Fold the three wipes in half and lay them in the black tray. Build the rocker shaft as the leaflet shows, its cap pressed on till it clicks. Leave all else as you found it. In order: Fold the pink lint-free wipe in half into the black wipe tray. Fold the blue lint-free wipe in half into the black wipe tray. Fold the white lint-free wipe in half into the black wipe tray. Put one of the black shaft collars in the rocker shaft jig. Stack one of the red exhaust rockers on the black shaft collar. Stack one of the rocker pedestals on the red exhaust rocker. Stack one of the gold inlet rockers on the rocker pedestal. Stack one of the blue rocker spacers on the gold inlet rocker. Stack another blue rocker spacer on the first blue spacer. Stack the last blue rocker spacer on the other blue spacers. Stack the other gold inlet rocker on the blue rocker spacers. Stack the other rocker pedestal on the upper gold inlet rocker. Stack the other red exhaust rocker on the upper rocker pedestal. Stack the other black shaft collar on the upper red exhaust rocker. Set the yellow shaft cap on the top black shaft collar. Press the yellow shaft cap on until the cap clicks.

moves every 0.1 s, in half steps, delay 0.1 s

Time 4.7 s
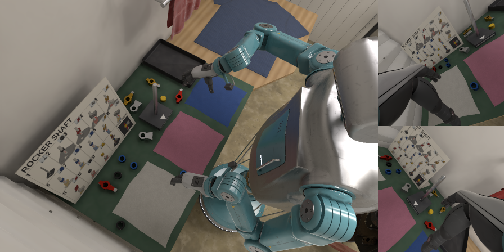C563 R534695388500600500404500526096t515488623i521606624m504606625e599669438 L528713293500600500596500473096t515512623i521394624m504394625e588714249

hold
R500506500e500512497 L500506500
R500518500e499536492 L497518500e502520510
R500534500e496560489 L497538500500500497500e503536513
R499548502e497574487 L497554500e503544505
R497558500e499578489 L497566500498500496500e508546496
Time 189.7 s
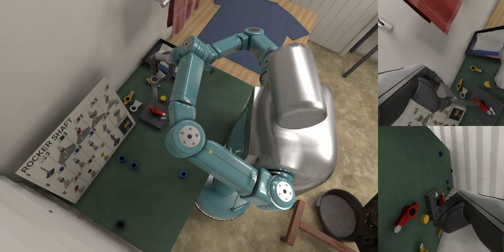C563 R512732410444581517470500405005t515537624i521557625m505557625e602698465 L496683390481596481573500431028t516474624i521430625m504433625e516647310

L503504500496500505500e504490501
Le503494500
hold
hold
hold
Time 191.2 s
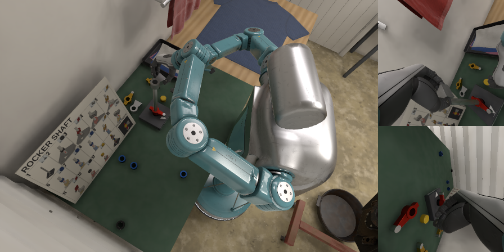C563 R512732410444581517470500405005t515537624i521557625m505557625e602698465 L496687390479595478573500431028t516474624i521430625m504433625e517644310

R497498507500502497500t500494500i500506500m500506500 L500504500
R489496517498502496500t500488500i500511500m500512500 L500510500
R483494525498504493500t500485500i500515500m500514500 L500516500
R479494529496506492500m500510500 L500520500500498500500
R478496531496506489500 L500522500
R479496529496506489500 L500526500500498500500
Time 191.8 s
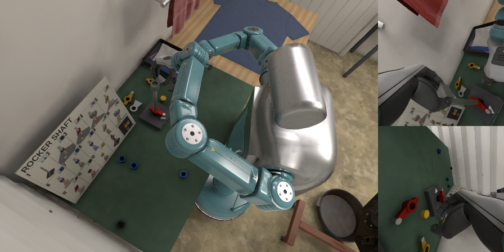C563 R509731414448584518467500405034t515523624i521572625m504571625e600697465 L496690390479595478573500432028t516474624i521430625m504433625e516645310

R479496526496506489500 L500528500500498500500
R478498521496506489500 L500528500500498500500
R476500517496506492500 L500532500500496500500
R476502517496506492500 L499536502500492500500
R476504514496506492500 L499540502500490500500
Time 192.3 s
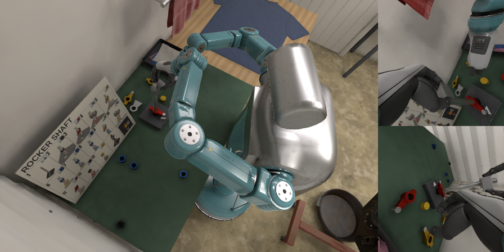C563 R504730420458589517462500407037t515521624i521573625m504573625e594698464 L496697390480595478574500433028t516474624i521430625m505433625e516649311

R476506514496506492500 L499544502500490500500e497542510
R476508514496506492500 L497548500500492500500
R474508513496506492500 L496550502500492500500e498548509
R476510511496506492500 L497550503500492500500e501548511
R477512512496506492500 L497550503500490500500e504544511
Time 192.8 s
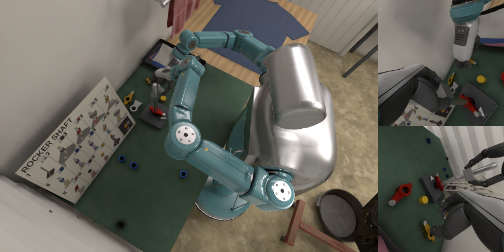C563 R497732424465593515458499409037t515521624i521573625m504573625e588701462 L495709390482595476580500440028t516474624i521430625m505433625e515659313

R477512512496506492500 L497550503500490500500e505544509
R480512509496506492500 L499548502500492500500e505548509
R481514508498506493500 L499546502500492500500
R485514506496506492500 L499542502500492500500
R488512506496506492500 L499538502502492501500t501476492m500510496e508532509
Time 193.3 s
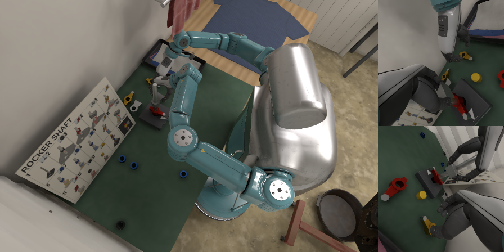C563 R492736427473595514453500412037t515521624i521573625m504573625e581702459 L495723390484595475584500446028t516474624i521430625m505433625e516671316

R492512504496506492500 L499534502502492501500e509538508
R494512501 L500528500500494500500e508532506
R496512499498502499500 L500524500
R497512497498502499500 L500518500
R498510496 L500514500
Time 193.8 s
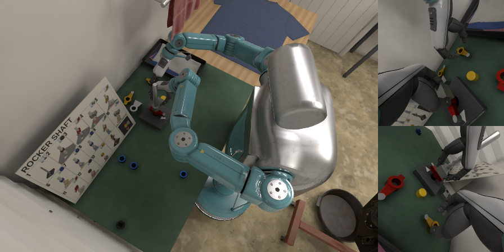C563 R490739427479597512449500414037t515521624i521573625m504573625e578703457 L495731391485595474587500451028t515474624i521430625m504433625e518679318

R498508496 L500510500
R498506496498500499500 L500508500
hold
R500502500
hold
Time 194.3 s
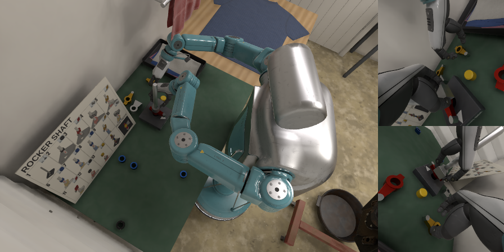C563 R490741426480597511449499414037t515521624i521573625m504573625e578704456 L495734391485595474587500451028t515474624i521430625m504433625e519680318

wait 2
L500500500t501488497i500508498m500505498
Lt500501500i500501500m500501500
Li500499500m500499500
Lt500501500i500498500m500498500
Lt500501500i500497500m500497500
Lt500502500i500497500m500497500
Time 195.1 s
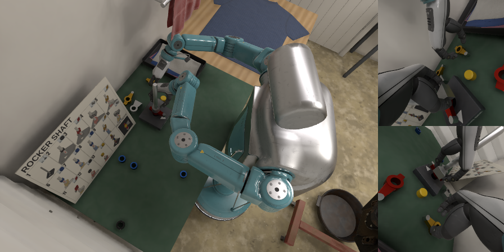C563 R490741427480597511449499414037t515521624i521573625m504573625e578704456 L495734391485595474587500451032t515477624i521428625m504432625e519680318

Lt500508500i500492500m500491500
Lt500508500m500491500
Li500497500
hold
hold
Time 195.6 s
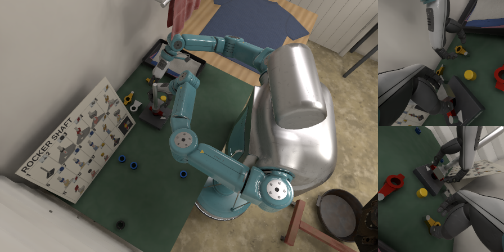C563 R490741427480597511449499414037t515521624i521573625m504573625e578704456 L495734391485595474587500451049t515484624i521420625m504422625e519680318

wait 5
L500496503
L504488508
L506480512501500498500
L507474513
L510472510503500500500
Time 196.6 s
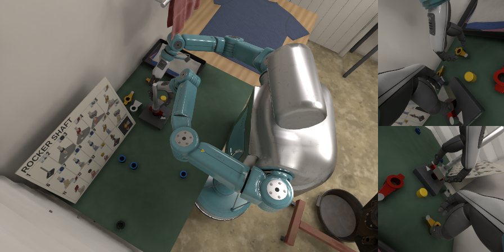C563 R490741427480597511449499414037t515521624i521573625m504573625e578704456 L495732392486596474587500451050t515485624i521421625m504421625e519679319

L511472506503502500500
L518476497503506497500
L533478485503510497500
L546482475501512498500e481490472
L554484469501514498500
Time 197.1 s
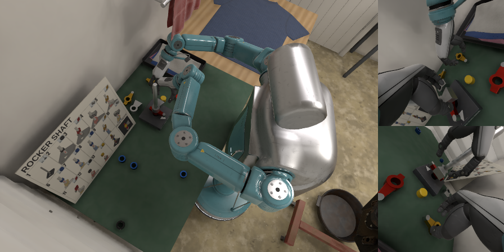C563 R490741427480597511449499414037t515521624i521573625m504573625e578704456 L500725392486596477585500448050t515485624i521421625m504421625e518677317

L551490462501516498500
L543496453503520497500
L534500442503524497500
L525500431504526495500
L514500426502526494500
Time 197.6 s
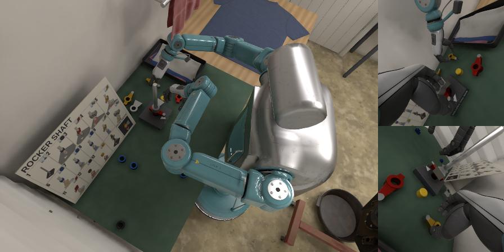C563 R490741427480597511449499414037t515521624i521573625m504573625e578704456 L512723382484597482575501434050t515485624i521421625m504421625e512677305

R500504500 L501500426502526494500e478498403
R500510500 L487502427502524494500e485496398
R500514500 L472506426502520494500e493498391
R500514500 L460510426502518494500
R500514500 L452512425502520494500
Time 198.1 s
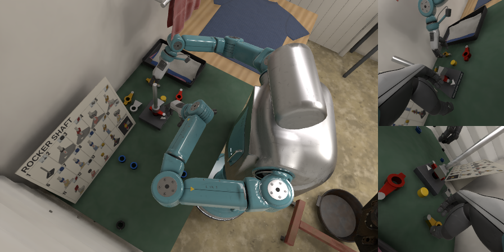C563 R490743427480597511449499414037t515521624i521573625m504573625e578704456 L511723362485598489559500419050t515485624i521421625m504421625e507677279

R500514500 L448514427502520494500
R501514498 L444516426502520494500
R501514498499500502500 L441518429502518494500
R500516500 L442520432504518495500
R500516500 L444520439504518495500e526492439
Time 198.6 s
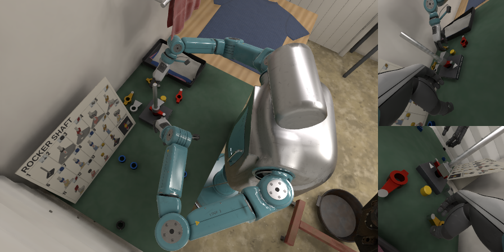C563 R490746426480597511449499414037t515521624i521573625m504573625e579706455 L498727343488599494543499410050t515485624i521421625m504421625e512678251

R500514500 L447520444501518496500e521490455
R500512500 L449522451501514496500e518496465
R499508502 L453524454501512496500e515502476
R500506500 L453528457501512496500
L452530461500510497500
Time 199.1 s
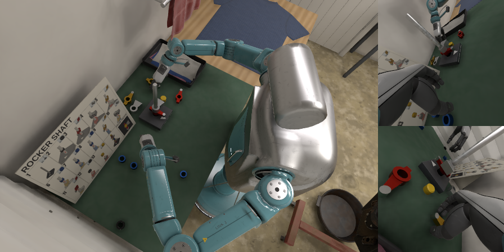C563 R490750427480597510449499414037t515521624i521573625m504573625e579707455 L484733329492600497530500405050t515485624i521421625m504421625e518677240

L454530468501510498500
L459528472501510498500
L466526478500508497500
L474520484500506497500
L484512492
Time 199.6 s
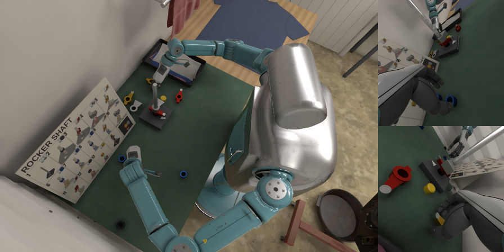C563 R490750426480597511449499414037t515521624i521573625m504573625e579707454 L473740321495600499522500402050t515485624i521421625m504421625e519680239

L493504497
hold
hold
Rt501505500i500495500m500495500
hold
Ri500495500m500495500
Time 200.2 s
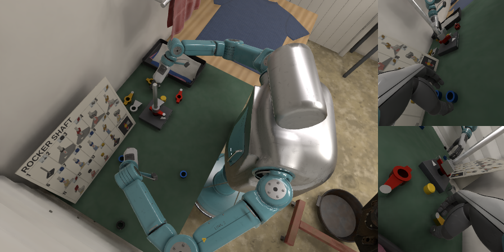C563 R490750426480597511449499414035t515522624i521572625m504571625e579707454 L471742320495600499520500402050t515485624i521421625m504421625e518681240

Rt500504500i500495500m500495500
Ri500495500m500495500
Rt500503500i500495500m500495500
Rt500503500i500495500m500495500
Rt500504500i500495500m499500500
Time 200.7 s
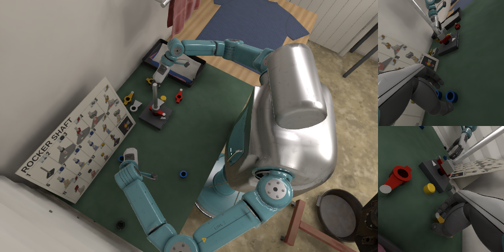C563 R490750426480597511449499414021t515528624i521564625m505563626e579707455 L471742320495600499520500402050t515485624i521421625m504421625e518681240

Rt500504500i500494500m500502500
Rt500504500i500494500
Rt500504500i500494500
Rt500504499i500496498m500497499
Rt501514495i499491496m500494498
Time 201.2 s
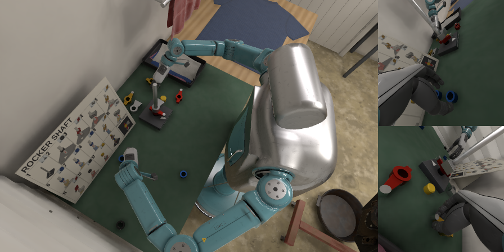C563 R490750426480597511449499414014t515531625i521557626m504564626e579707454 L471742320495600499520500402050t515485624i521421625m504421625e518681240

Rt502524491i499486493m500491497
Rt503525490i499484493m500492497
Ri499483493m500492497
hold
hold
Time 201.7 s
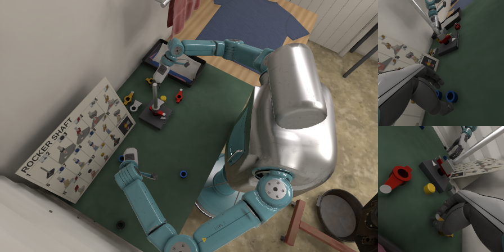C563 R490750426480597511449499414010t515534624i521556625m504560625e579707455 L471742320495600499520500402050t515485624i521421625m504421625e518681240

hold
R500488500 L500506500
R501474498 L500510500
R504462498 L500516500
R511456493500502500500 L500520500
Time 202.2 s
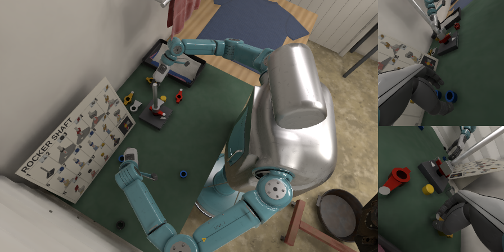C563 R490748426480597511449499414010t515534624i520557625m504560625e579706455 L471743320495600499520500402050t515485624i521421625m504421625e518682240

R528456481500508500500 L500522500
R546460468500512500500 L500520500
R566464450500516500500 L500520500
R576464438500516500500 L500520500
R574462434500516500500 L500516500
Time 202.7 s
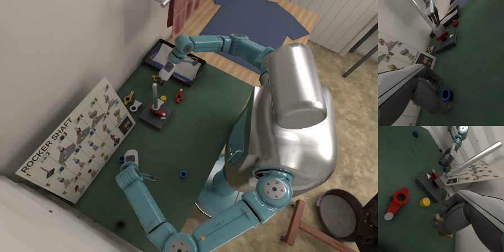C563 R499737420480597512442499419010t515534624i520557625m504560625e586703460 L471748320495600499520500402050t515485624i521421625m504421625e519684241

R562458437498514499500 L500510500
R541448446498514499500 L499506502
R522438456500514500500
R512424463500514500500 L500500500
R509414466498514499500
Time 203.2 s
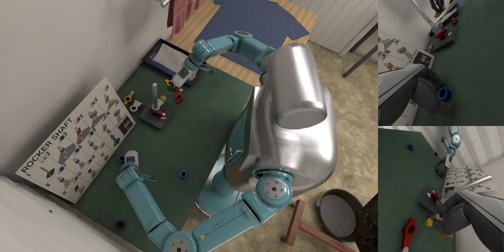C563 R513724405482597515431499427010t515534624i520557625m504560625e587701461 L471751320495600499520500402050t515485624i521421625m504421625e519686242

R506406467498514499500
R504404467500514500500
R499408466500514500500
R496416466500514500500
R491426464500512500500e427442472
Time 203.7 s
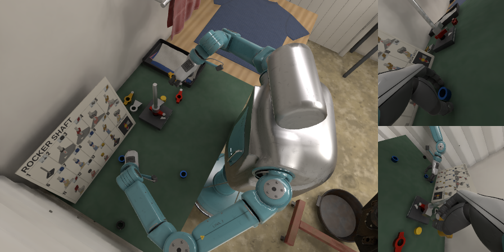C563 R514701396484597517423498437010t515534624i520557625m504560625e568695456 L471750320495600499520500402050t515485624i521421625m504421625e519686242

R482436462500510500500t502523491e440426479
R470444460500510500500e448420481
R462450461500510500500e455424476
R459464462500508500500e460446470
R459480464499506502500
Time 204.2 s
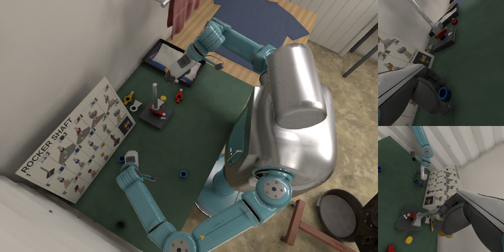C563 R509684387487597519416499445010t515534624i520557625m504560625e552677449 L471750320495600499520500402050t515485624i521421625m504421625e519686242

R462492467499504502500
R464498471
R466502475
R471506479
R476506485
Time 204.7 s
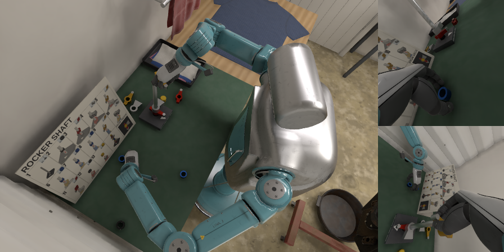C563 R499682378487597519415499448010t515534624i520557625m504560625e545673441 L471750320495600499520500402050t515485624i521421625m504421625e519685242

R483506489
R491502495
hold
hold
hold
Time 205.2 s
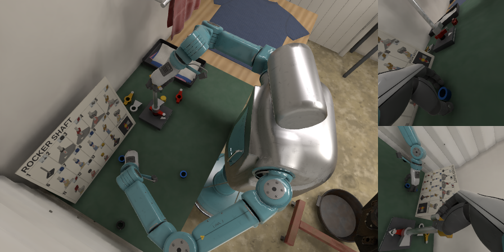C563 R495683376487597519415498448010t515534624i520557625m504560625e543673438 L471750320495600499520500402050t515485624i521421625m504421625e519685242

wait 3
R501506498502500504500
R501512498502500507500
R501516498
R500514500502500501500
R500514500t501523491
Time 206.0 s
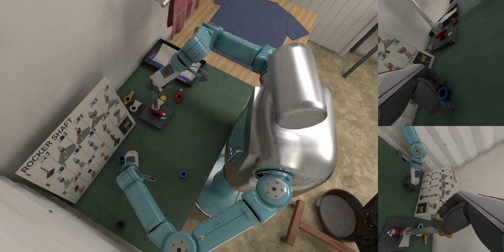C563 R495685376484597520415496448010t515534624i520557625m504560625e544675439 L471750320495600499520500402050t515485624i521421625m504421625e519685242

R500512500
hold
hold
hold
R500510500
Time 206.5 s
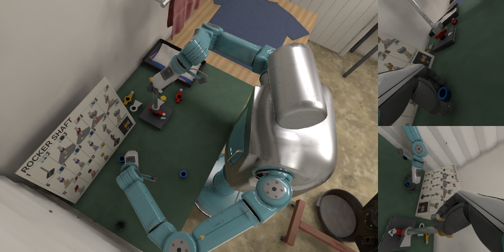C563 R495687376484597520415497448010t515534624i520556625m504560625e544676439 L471750320495600499520500402050t515485624i521421625m504421625e519685242

R500520500
R502530501500498500500
R503536500500496500500
R504540501500492500500
R504542501500486500500
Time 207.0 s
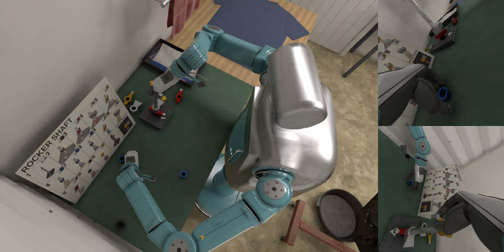C563 R495694376483597520416497446010t515534624i520556625m504560625e546680441 L471750320495600499520500402050t515485624i521421625m504421625e519685242

R505542504500484500500
R505544504500482500500
R506544505500478500500
R506544505500476500500
R507544508500476500500
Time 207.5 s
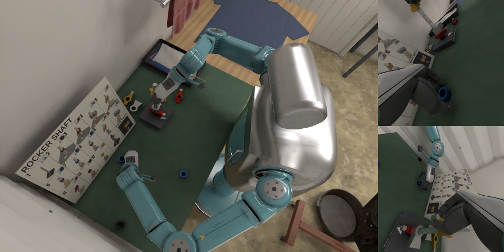C563 R497706377480597517426497433010t515534624i520556625m504560625e551687445 L471750320495600499520500402050t515485624i521421625m504421625e519685242

R507544508500476500500
R505544507500478500500
R505544507500478500500
R506542505500478500500
R503538505500480500500
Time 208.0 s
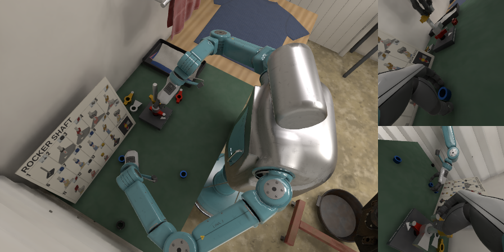C563 R498718378477597512442497419010t515534624i520556625m504560625e559693450 L471750320495600499520500402050t515485624i521421625m504421625e519685242

R502534504500484500500
R502532504500490500500m500491496
R503526503500494500500
R502520501
R500514500
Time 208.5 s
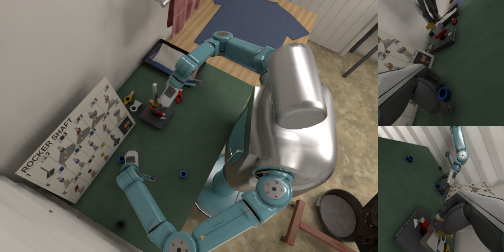C563 R499726379476597510451497413010t515534624i520556625m503560625e563696451 L471750320495600499520500402050t515485624i521421625m504421625e519685242

R500510500
R500506500
hold
hold
hold
hold
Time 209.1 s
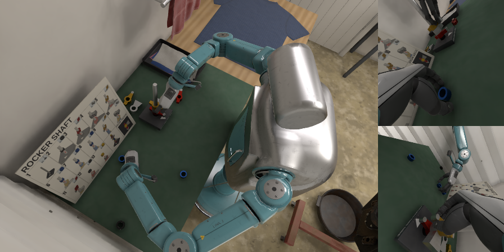C563 R499728379476597510451497413010t515534624i520556625m503560625e564697451 L471750320495600499520500402050t515485624i521421625m504421625e519685242

Rt501512496i500491497m501496498 Lt500494500i500505500m500505500
Rt501500500i500499500m500499500
Rt500499500i500501500m500501500 Li500505500m500505500
Rt500499500i500502500m500502500 Lt500496500i500504500m500505500
Rt500499500i500502500m500502500 Lt500496500i500504500m500505500
Rt500498500i500502500m500503500 Li500504500m500505500
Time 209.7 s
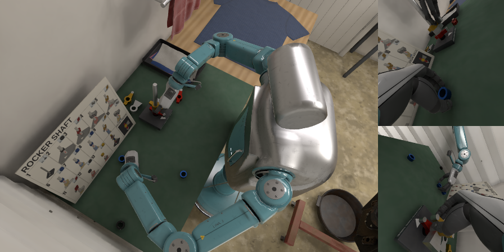C563 R499728379476597510451497413014t515531624i520559626m504562625e564697451 L471750320495600499520500402036t515479624i521428625m504428625e519685242

Rt500492500i500510500m500508500 Lt500496500i500504500m500505500
Rt500487500i500515500m500513500 Lt500496500i500504500m500505500
Rt500486500i501517499m500514500 Lt500496500i500504500m500505500
Rm501508500 Lt500496500i500504500m500505500
Ri501505500 Lt500498500i500501500m500501500
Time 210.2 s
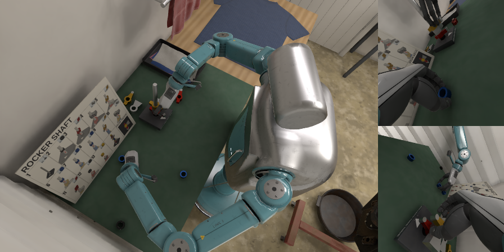C563 R499728379476597510451497413044t515518624i521576625m503577625e563697451 L471750320495600499520500402026t515475625i521433625m504435626e519685242

Lt500491498i500504499m500502499
Lt501485496i500507498m500504498
Lt501484495i500509497
Lt501484496i500511497m500507498
hold
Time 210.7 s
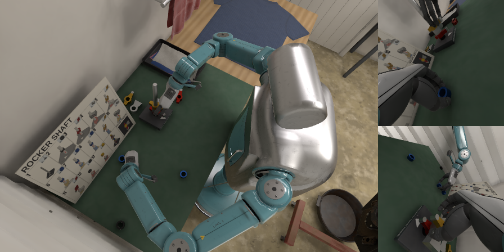C563 R499728379476597510451497413049t515515624i521579626m504578625e563697451 L471750320495600499520500402023t516472624i521434625m504436626e519685242

Lt501487497i499509498m501506498
Lt500489497i499507498m501505498
hold
R501498498 L500498500
R509492495 L500490500
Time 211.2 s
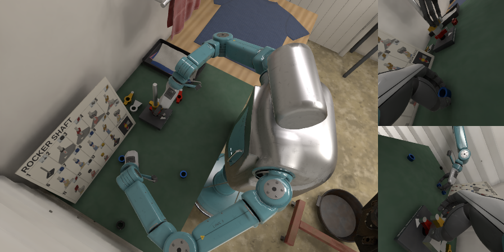C563 R499728379476597510451497413049t515515624i521579626m504578625e564697451 L471750320495600499520500402023t515473624i521435625m504436626e519685242

R520486491500502497500 L501480498502500501500
R531482484502504494500 L503464500e502478488
R536482475503502493500 L504452501502500501500e500472487
R534488461499502492500e479496485 L507440503502502501500
R527498447496502492500e473504476 L509434508500504500500
